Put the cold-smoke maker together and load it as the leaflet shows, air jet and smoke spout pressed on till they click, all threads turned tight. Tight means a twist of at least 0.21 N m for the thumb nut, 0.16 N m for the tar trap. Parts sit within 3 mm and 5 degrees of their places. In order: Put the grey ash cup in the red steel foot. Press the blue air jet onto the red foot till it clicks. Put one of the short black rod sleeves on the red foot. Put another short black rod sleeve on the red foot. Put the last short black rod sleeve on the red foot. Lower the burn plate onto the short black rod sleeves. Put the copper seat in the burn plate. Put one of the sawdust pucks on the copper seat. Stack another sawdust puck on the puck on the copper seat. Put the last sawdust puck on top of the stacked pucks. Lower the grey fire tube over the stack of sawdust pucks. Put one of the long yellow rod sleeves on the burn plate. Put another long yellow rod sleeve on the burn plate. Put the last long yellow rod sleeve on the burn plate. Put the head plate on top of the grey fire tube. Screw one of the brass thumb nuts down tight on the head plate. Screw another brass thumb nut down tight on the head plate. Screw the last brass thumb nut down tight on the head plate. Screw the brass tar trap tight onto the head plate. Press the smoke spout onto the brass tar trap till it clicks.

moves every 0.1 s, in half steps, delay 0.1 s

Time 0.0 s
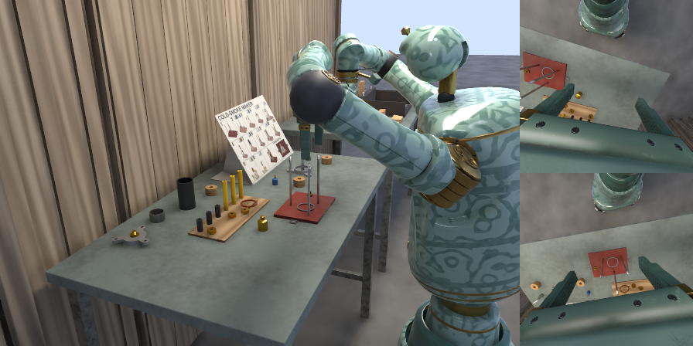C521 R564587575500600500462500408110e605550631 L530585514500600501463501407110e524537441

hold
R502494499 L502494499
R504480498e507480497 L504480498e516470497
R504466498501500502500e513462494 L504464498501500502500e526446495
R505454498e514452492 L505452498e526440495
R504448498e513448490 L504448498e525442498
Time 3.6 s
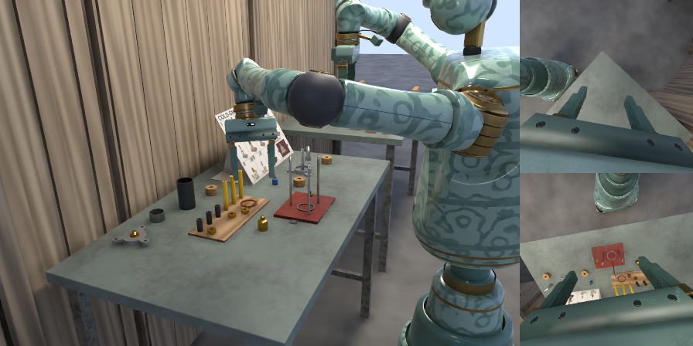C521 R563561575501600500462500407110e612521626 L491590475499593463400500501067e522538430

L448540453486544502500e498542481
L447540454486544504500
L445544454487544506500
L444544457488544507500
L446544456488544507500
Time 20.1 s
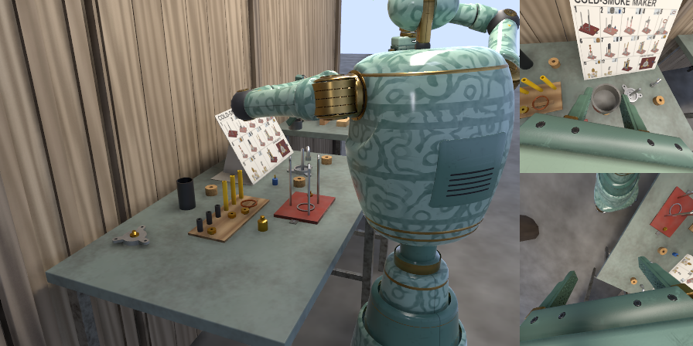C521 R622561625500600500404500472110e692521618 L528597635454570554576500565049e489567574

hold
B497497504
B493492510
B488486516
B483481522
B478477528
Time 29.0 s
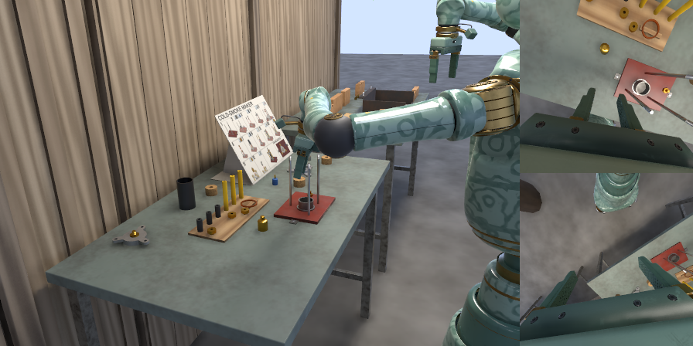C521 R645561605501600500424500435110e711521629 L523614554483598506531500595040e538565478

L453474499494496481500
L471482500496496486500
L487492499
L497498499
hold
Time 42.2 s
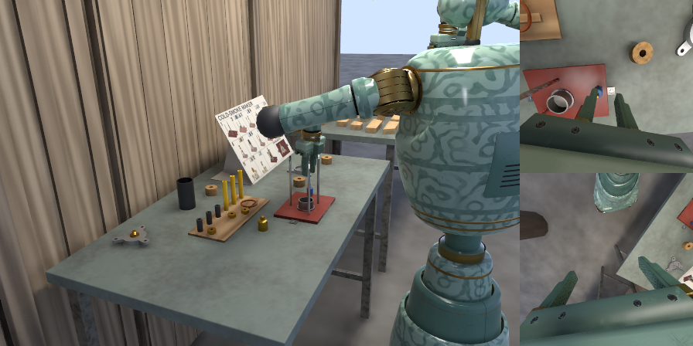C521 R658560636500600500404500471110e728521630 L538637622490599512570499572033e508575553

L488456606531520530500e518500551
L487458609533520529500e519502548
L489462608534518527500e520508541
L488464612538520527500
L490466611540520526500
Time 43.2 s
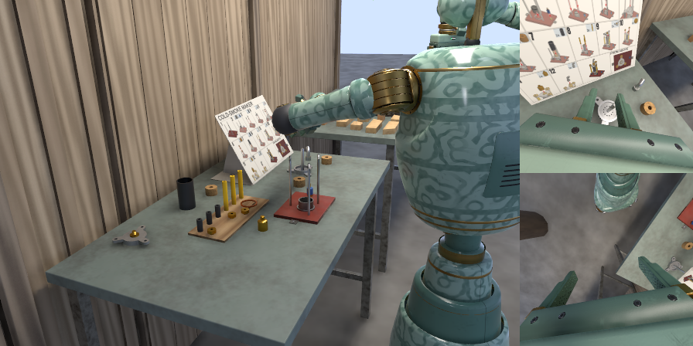C521 R658561636500600500404500471110e728521630 L532619675465564568589500545034e518579572

L500498504
hold
hold
B499502502
B495507509
B489513520
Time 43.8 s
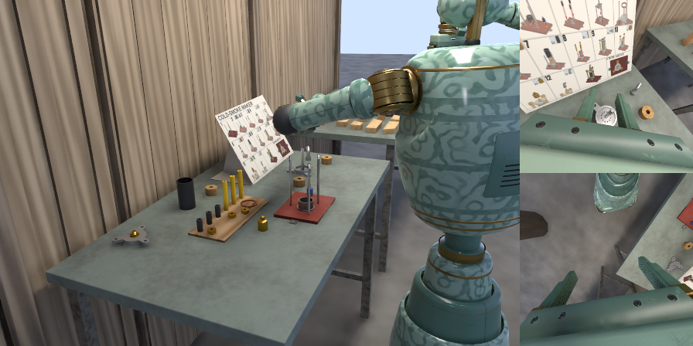C521 R657561636500600499404500471110e726521630 L531618676465561571590500544034e517580570

L496500495502500499500 B484520530
B479526538
B476530544
B473533549
B471535552
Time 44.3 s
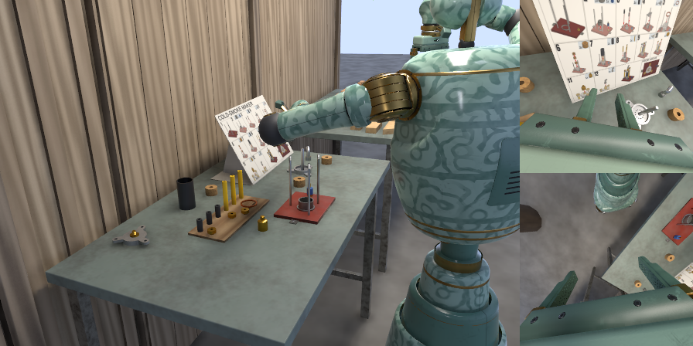C521 R637561624500600500408500460110e707521627 L507619650457561567584499555034e507580544

B470536553
B471535552
B473533548
B476529543
L503498501 B481524536
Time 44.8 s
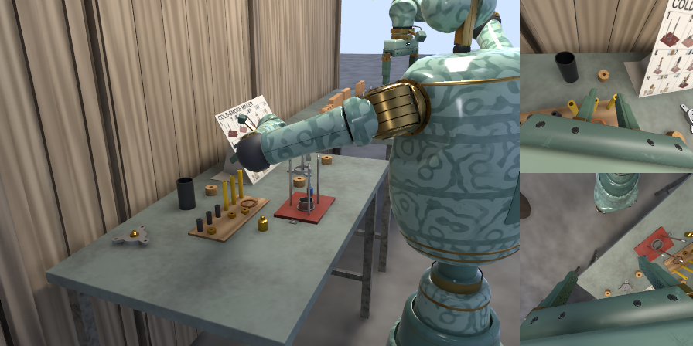C521 R604560597501600500419500441110e670521614 L472619594444561556570499571034e494580488

B486518527
B491512517
B496505507
hold
hold
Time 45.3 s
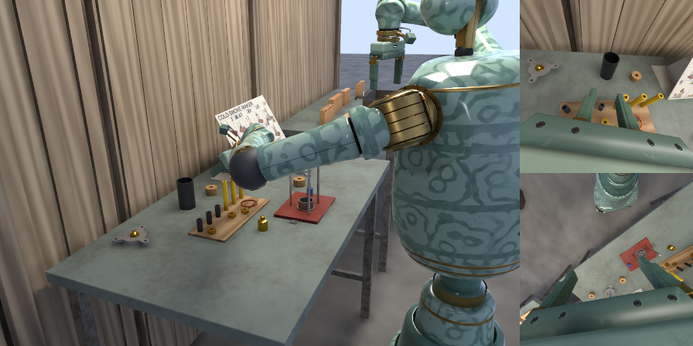C521 R595560586501600500424501435110e661521610 L463619574440561552565499576034e493580473

hold
hold
L501514497
L502532499
L502558499
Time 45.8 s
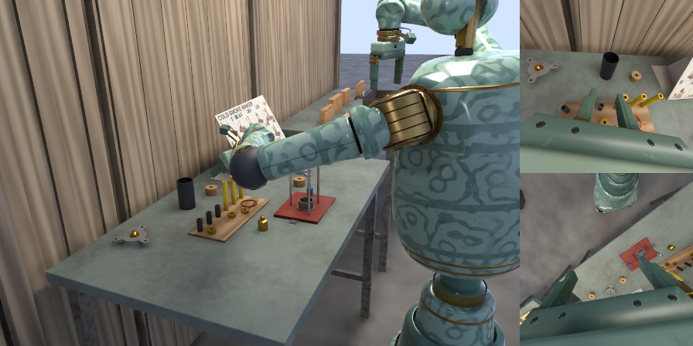C521 R595560587501600500424500436110e661521610 L463621574440561552565499576034e493581474

L500578496
L499586494
L500586496
L503566497
L503540497
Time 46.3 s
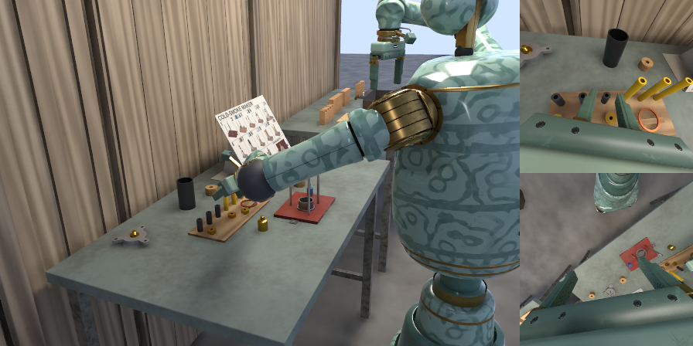C521 R595561587501600500424500436110e661521610 L463643574440561551565500576034e498590476

L501518497
hold
hold
L496508506500498500500
L490520513
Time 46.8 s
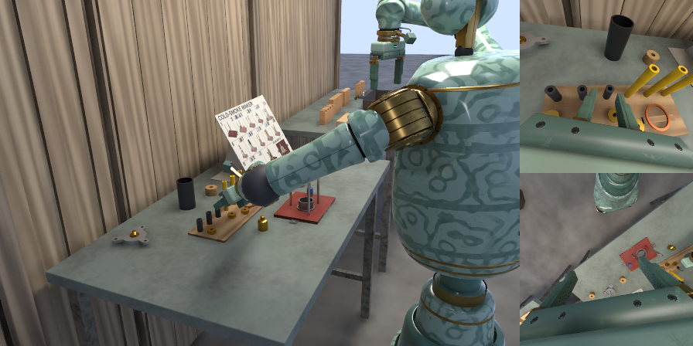C521 R595561587501600500424500436110e661521610 L463646574440561552565499576034e498591476

L487528519
L484532523
L485526520
L487518515
hold
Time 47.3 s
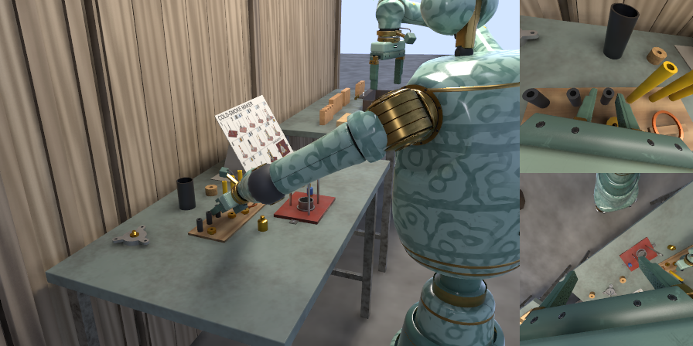C521 R595561587501600500424500436110e661521610 L459654579439561551564500577034e502594484

L498500501
hold
hold
L502500499500500500479
hold
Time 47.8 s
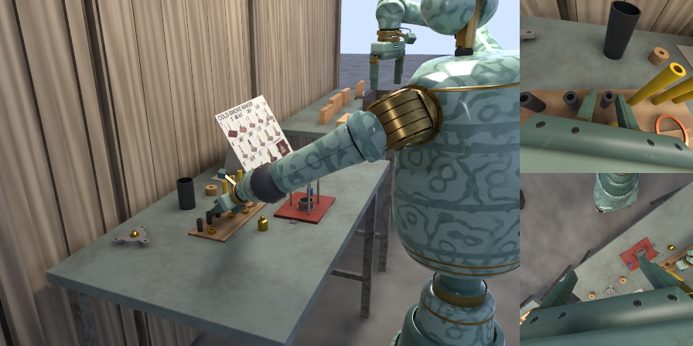C521 R595561587501600500424500436110e661521610 L458655580439561551564499577017e503594485

hold
hold
L500498500500500500496
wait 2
L502482499
L502464499
L505450498
L514440496500504500500
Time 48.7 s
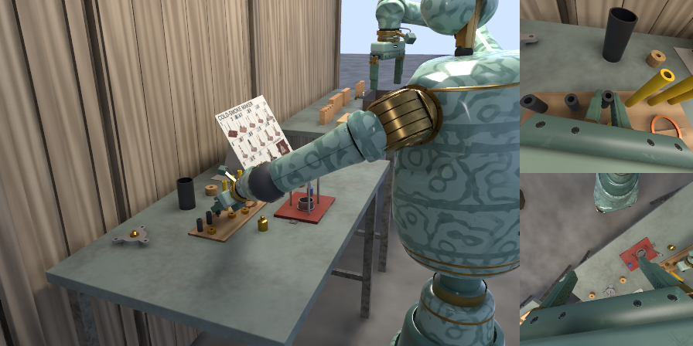C521 R595561587501600500424500436110e661521610 L459650579439561551564500577016e501591483

L540436491500512500500
L568440485500520500500
L584442482500526500500
L590442482500528500500
L593444483500528500500
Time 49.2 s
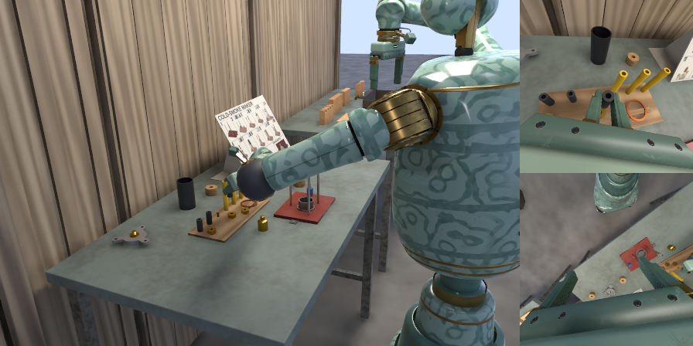C521 R595561587501600500424500436110e661521610 L474633576448561560576500565016e495586471

L593444483500528500500
L595446482499528498500
L599448480499530498500e487472482
L598452479500530500500
L598452479500530500500
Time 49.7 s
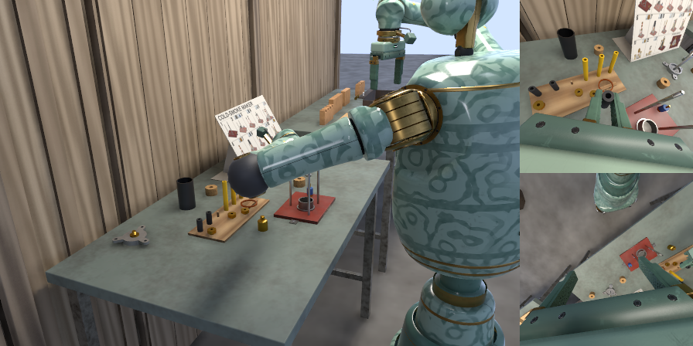C521 R595561587501600500424500436110e661521610 L501618571466561572591500542016e491579464

L600454480499530498500
L602456479499530498500
L599460480500528500500
L590468482500526500500
L564488487500520500500
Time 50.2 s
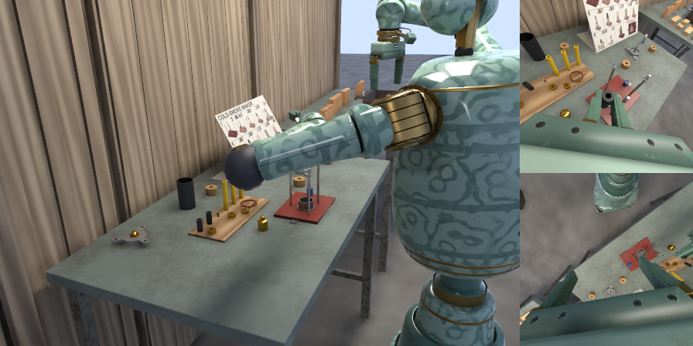C521 R595561587501600500424500436110e661521610 L528606566487561578599500517016e490576466

L534508492499512498500
L514510496
L504504498
hold
hold
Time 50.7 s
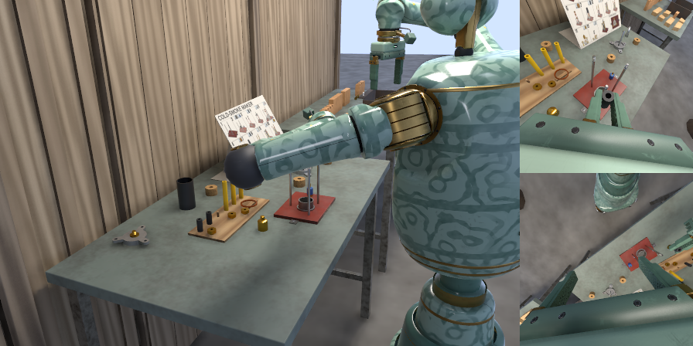C521 R595561587501600500424500436110e661521610 L534607564493561579600500509016e491577466

L500500511
L500500524
L499502538501500502500
L498502545
L497502538
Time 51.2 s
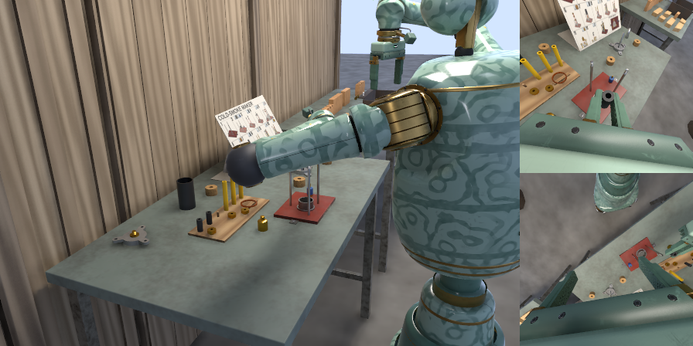C521 R595561587501600500424500436110e661521610 L534607572493561579600500509016e492577473

L499502527
L499504513
L500508504
L499512498
L501512497
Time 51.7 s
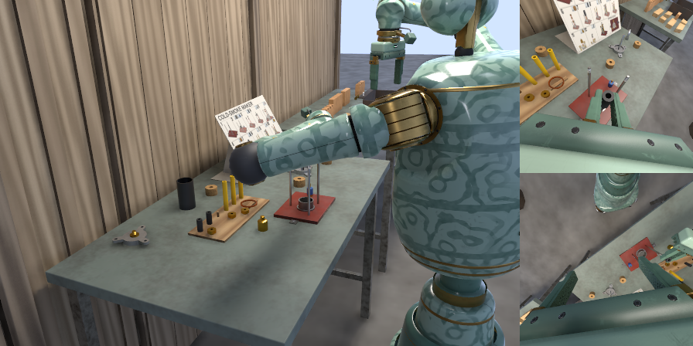C521 R595561587501600500424500436110e661521610 L534609576493561579600500509016e493579476

L499510498
L500512500
L500506500
hold
hold
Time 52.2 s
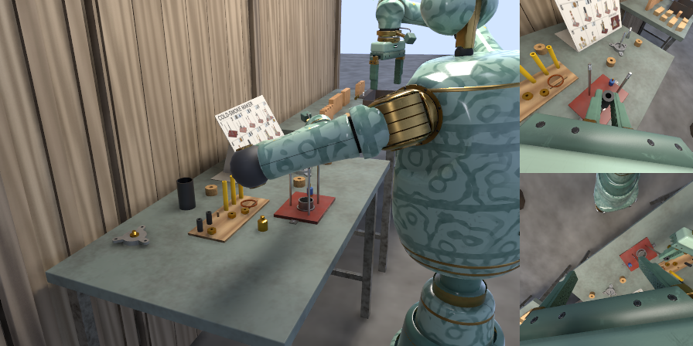C521 R595561587501600500424500436110e661521610 L534611576493561579600500509016e493580475

L502516499
L502538499
L500560500
L500580500
L502588499
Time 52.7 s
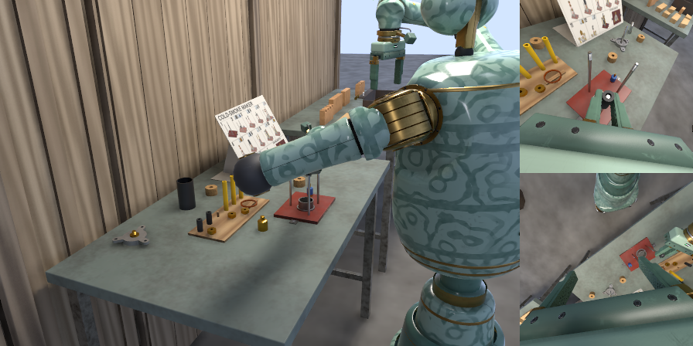C521 R595561587501600500424500436110e661521610 L534622576493561579600500509017e494584474

L502588499
L499586498
L499586498
L501576497
L502560499
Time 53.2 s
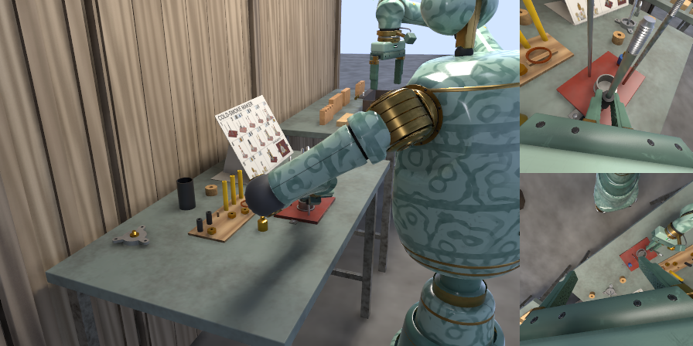C521 R595561587501600500424500436110e661521610 L533648576493561579600500509016e501598472

L500540500
L499524498
L501510497
L502502499
hold
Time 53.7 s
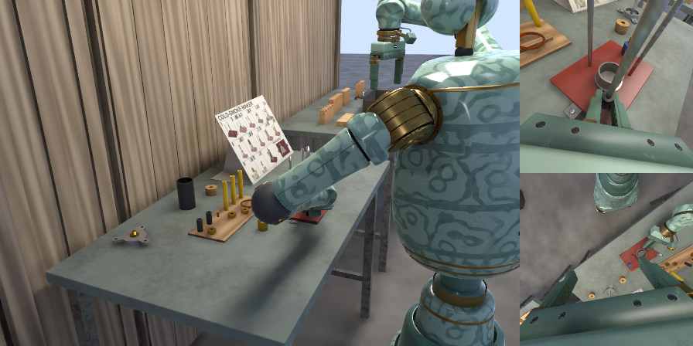C521 R595560587501600500424500436110e661521610 L533654576492561579600500509016e503600472

hold
L500500500500500500510
hold
hold
hold
hold
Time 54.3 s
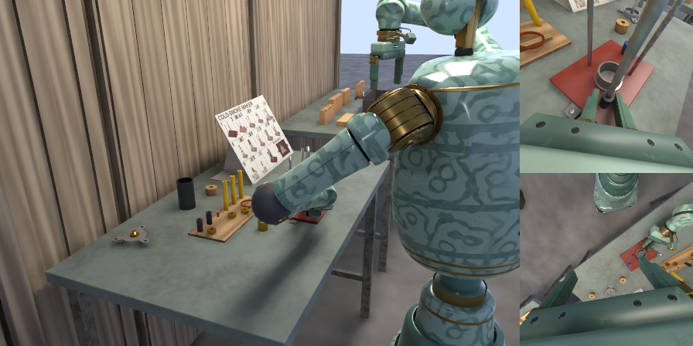C521 R595561587501600500424500436110e661521610 L533655576493561579600500509026e504601472

hold
R503500503500510500500 L501488488
R506502508500524500500 L501476473
R511506515500540500500 L499464459500498500500
R513508520500554500500 L490458452500492500500
R515508524500562500500 L459466468500480500500
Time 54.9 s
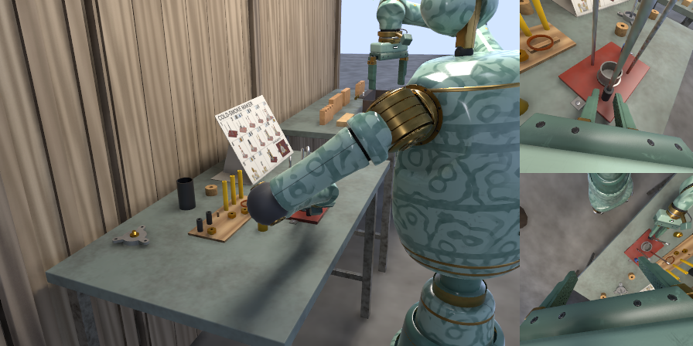C521 R597562590501600500408500461110e664523610 L532647568490561579599500512026e500597464

R518508525500566500500 L427480489500468500508
R517510528500566500500 L405488498500458500500
R516510526500564500500 L395490500500452500500
R517508523500566500500 L391494500500450500500
R517508523500566500500 L391496500500452500500
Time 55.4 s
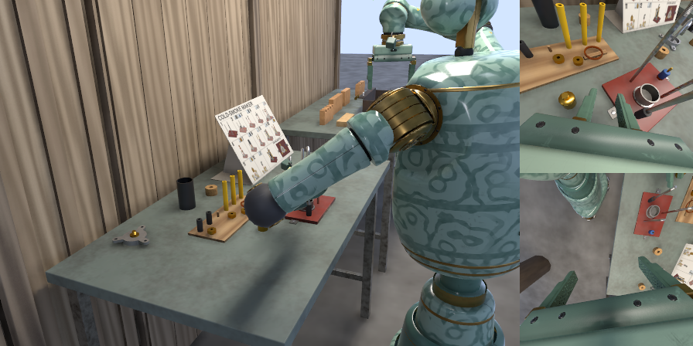C521 R601564597500600499401500517110e669526611 L510644566464561571589500545034e500597462

R516510526500566500500 L391498500500450500500
R516512526500566500500 L390502498500448500500
R518514525500564500500 L392506498500450500500
R518514525500564500500 L391506496499450503500
R516514526500566500500 L395506496499452503500
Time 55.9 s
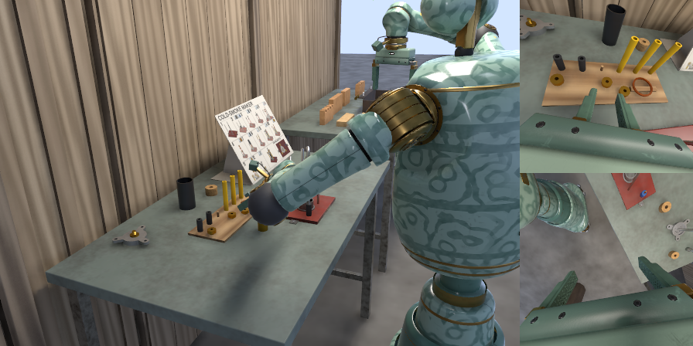C521 R606568605499600499435500576110e675532612 L476645565434561544555499583034e502599470

R516518526499566498500 L404508496500454500500
R516520526499564498500 L429508497500466500500
R517520523500566500500 L455504498500478500500
R517518523502566499500 L479500498
R518520525502566499500 L496498500501496502500
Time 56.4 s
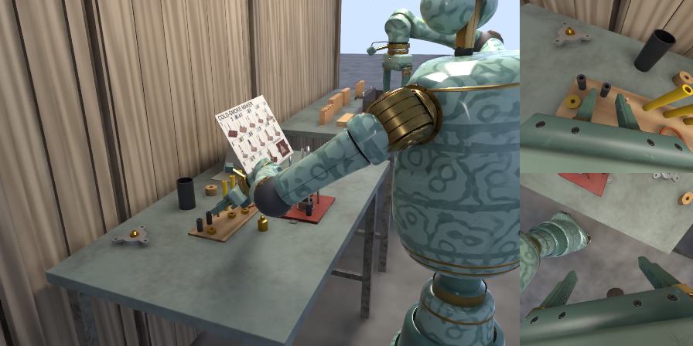C521 R609573611499600499488501599110e679536612 L460646564425562525531499595034e505600479

R516520526500564500500 L500500500
R516520526500564500500 L500500500500500500500
R517520523500564500500
R516518521500560500500 L502498499
R512514517500546500500
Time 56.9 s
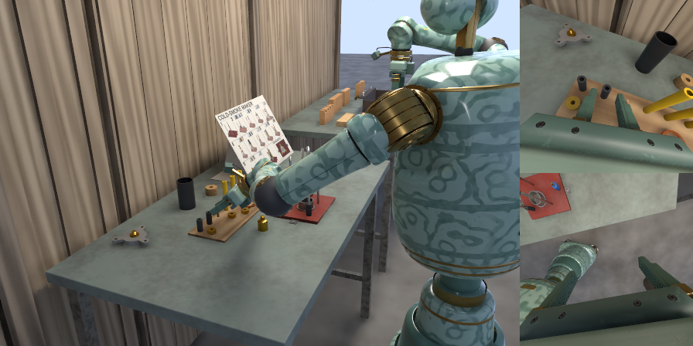C521 R614579619499600499553501585110e684542611 L459646564425561524530499595034e505600480

R507508510500528500500
R502504505500514500500
hold
hold
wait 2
R501498497
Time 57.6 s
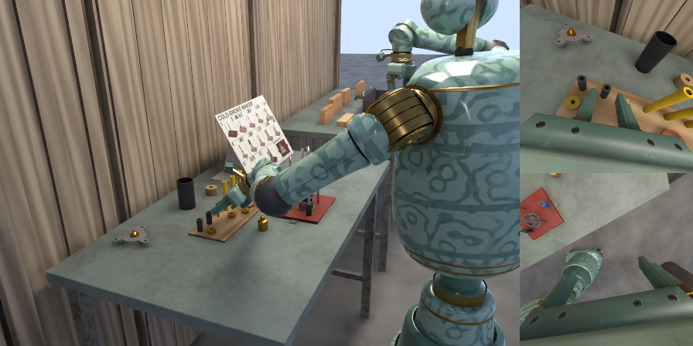C521 R615580621499600499564501577110e685543611 L460646564425561524530499595034e505600480

hold
hold
L492510501
L483520505
L476528506
L473532508
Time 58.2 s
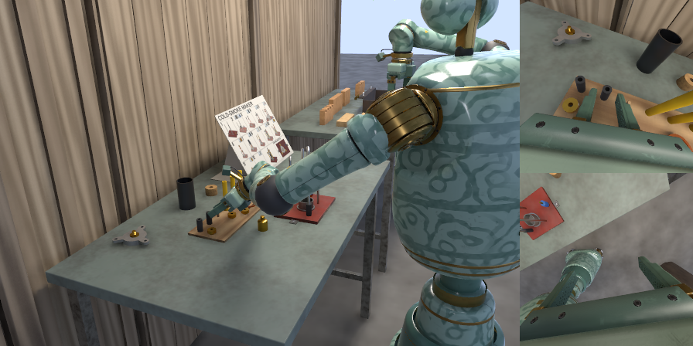C521 R615580621499600499564501577110e685543611 L456651565425561524530499595034e506600482

L477526508
L483518505
L490508502
hold
hold
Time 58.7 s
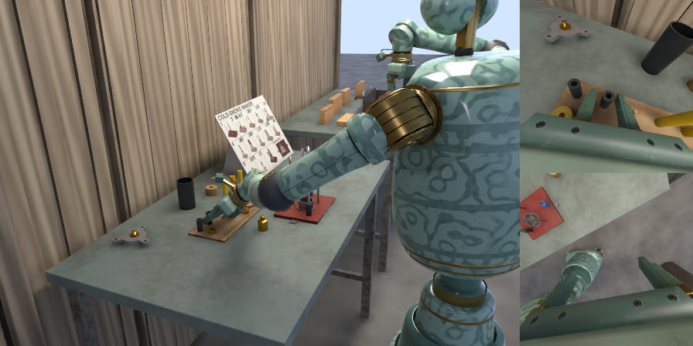C521 R615580620499600499564501577110e685543611 L452655567425561524530499595034e507600486

L502500499500500500479
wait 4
L500498500500500500495
hold
hold
L502482499
L502466499
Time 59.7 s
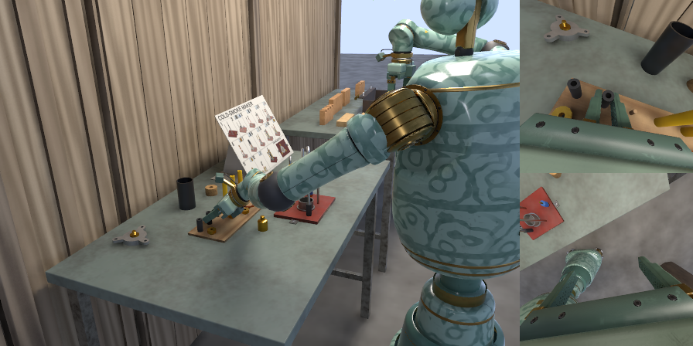C521 R615580621499600499564501577110e685543611 L452655567425561524530499595017e507599485

L504450500500502500500
L514442502500504500500e480482485
L540444506500508500500
L567448514500512500500
L584452517500516500500
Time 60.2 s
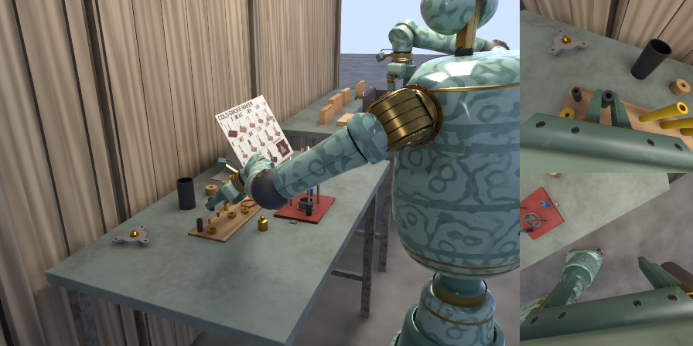C521 R615580621499600499564501577110e685543611 L457642568426561527534499594017e503597481

L591454519500518500500
L593454518500518500500
L594456520500518500500
L594456520500518500500
L594454520500518500500
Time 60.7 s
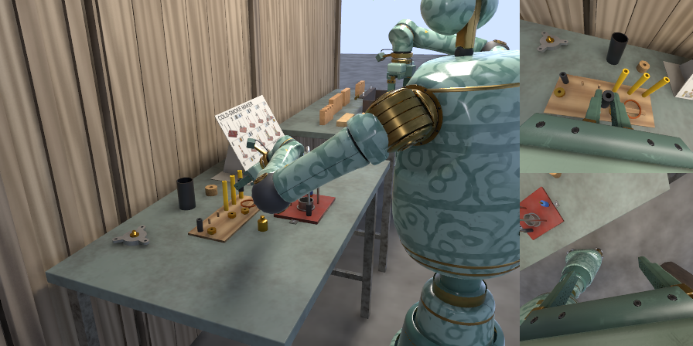C521 R615580620499600499564501577110e685543611 L481629573431561539549499587017e504598480

L596454519499518498500
L596456519499518498500
L596456519500518500500
L594456520500518500500
L596456519500518500500e531504545
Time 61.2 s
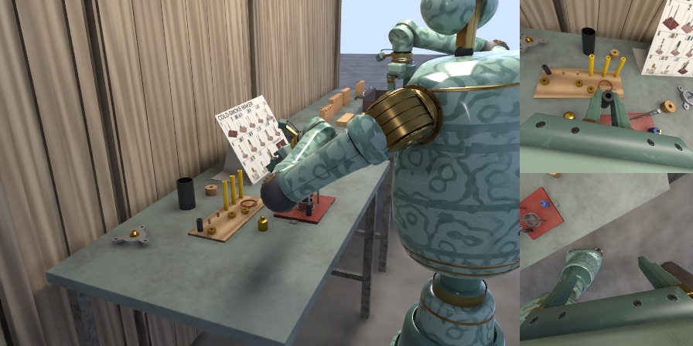C521 R615580620499600499564501577110e685543611 L507617578439561550563499578017e509601488

L598456518500518500500
L598460518500518500500
L593464518500518500500
L577474516500516500500
L562484512500512500500
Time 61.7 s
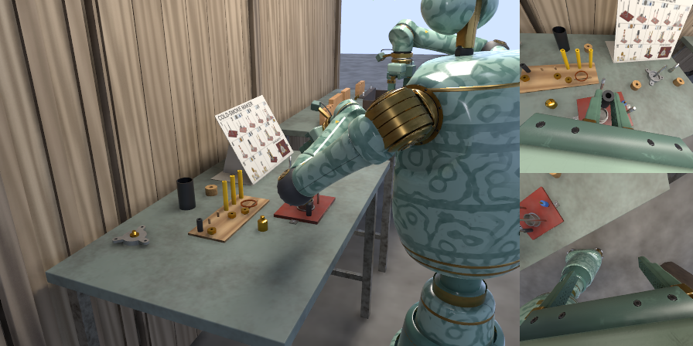C521 R615580621499600499564501577110e685543611 L534605584448561560576500565017e520603501

L550496509500510500500
L544506507500510500500
L536516506
L524520505502504499500
L512514501
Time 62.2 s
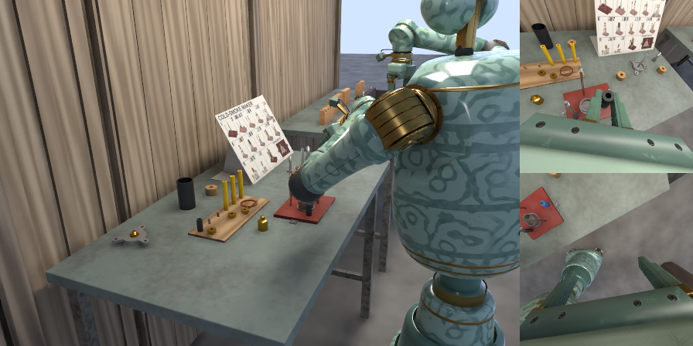C521 R615580620499600499564501577110e685543611 L548605587454561564581500558017e527604506

L502504499500502500500
hold
hold
L495500509
L487500519
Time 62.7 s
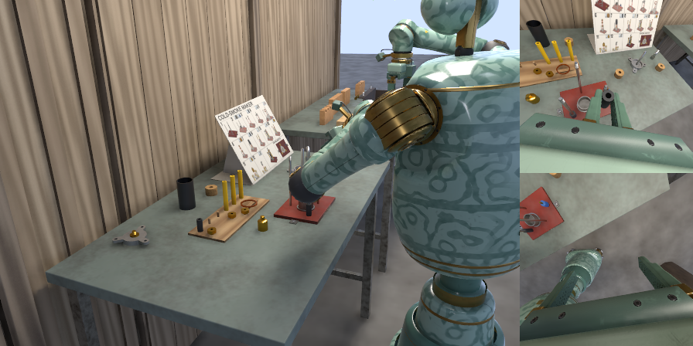C521 R615580621499600499564501577110e685543611 L549607587455561565582500557017e526604506

L477502528
L473500534
L478500529
L486500522
L491506510
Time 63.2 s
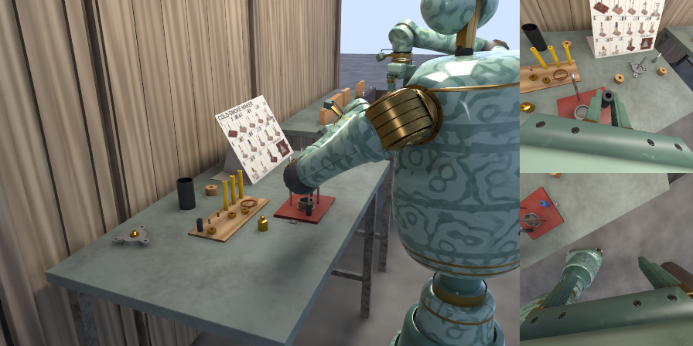C521 R615580621499600499564501577110e685543611 L543608595455561565582500557017e522598508

L496510502
L501512497
L502512499
L500510500
L499508498
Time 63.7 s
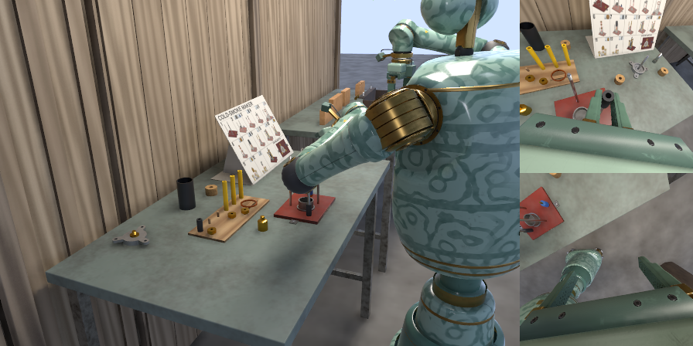C521 R615580620499600499564501577110e685543611 L542610596455561565582500557017e522599508

L499506498
hold
hold
hold
L500516500
L500536500
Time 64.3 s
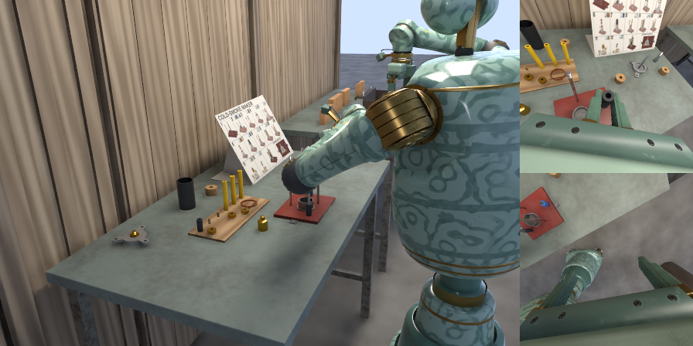C521 R615580621499600499564501577110e685543611 L542612596455561565582500557017e522599507

L499560498
L499590498
L496594502
L497588499
L499588498
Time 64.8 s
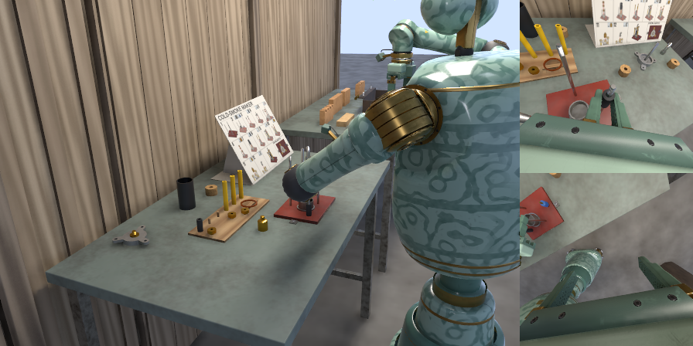C521 R615580621499600499564501577110e685543611 L542632596455561565582500557016e523604503

L499586498
L499576498
L499562498
L497544499
L497526499
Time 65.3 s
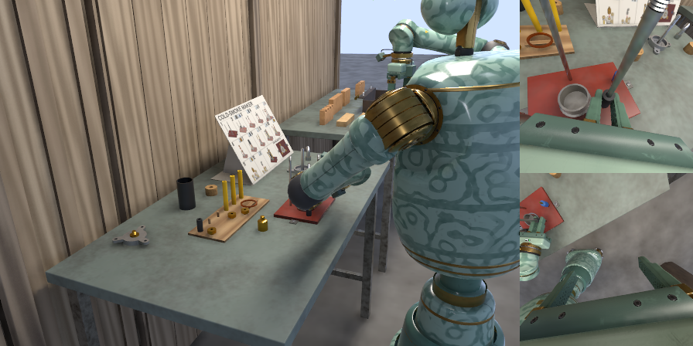C521 R615580621499600499564501577110e685543611 L542652596455561565582500557016e526607501

L497512499
hold
hold
hold
L497498499500498500510
hold
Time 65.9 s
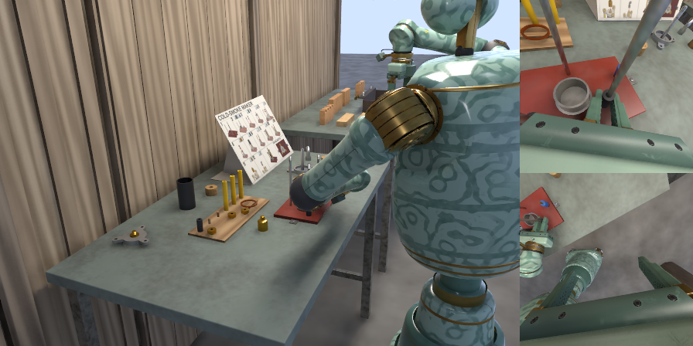C521 R615580621499600499564501577110e685543611 L542655596455561565582500557016e526608501

hold
L502498499
hold
hold
hold
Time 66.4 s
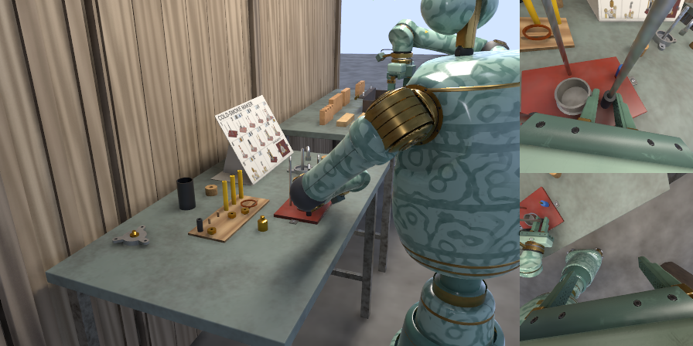C521 R615580621499600499564501577110e685543611 L542655596454561565582500558026e527608501

R509506511503500503460 L509488490e493496499
R518514527508500508460 L516474477e490500491
R533524549514502516460 L522452462
R543534568518502521460 L523432453497500499500
R549538577519500524500 L509414461495500498500
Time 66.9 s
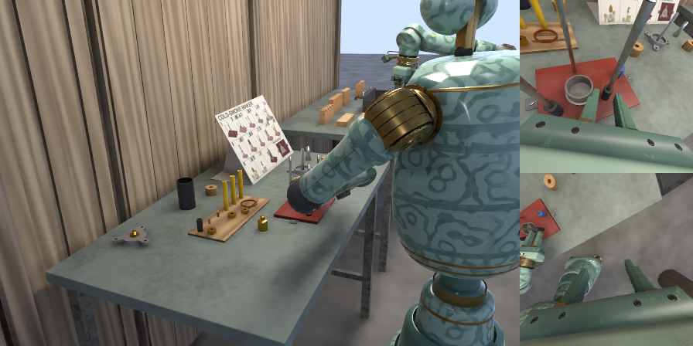C521 R621586631488599508564501577035e695548607 L546645588455562565582500557026e524609498

R551542580522500525500 L492404471494500496500
R552542582522502525500 L483400477494500496500
R551542580521502523500 L482400479494498496500
R550542578521500523500 L482398479494498496500
R550544578522502525500 L481400478492500497500e502488519
